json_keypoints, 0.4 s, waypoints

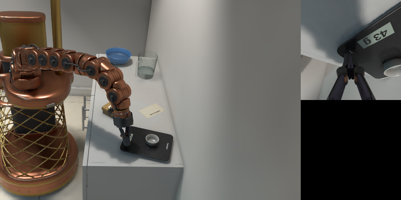R 711 401 45, 32 14 -94, -40 92 0, 0. Camera 1556 99 903, -75 34 -57, 32 94 13
{"arm": {"points": [673.2, 384.5, 157.5, 715.1, 392.1, 44.8, 707.2, 410.5, 44.9]}}

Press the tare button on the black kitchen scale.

{"arm": {"points": [642.7, 372.4, 216.7, 693.9, 359.3, 104.1, 668.1, 419.3, 104.3]}}
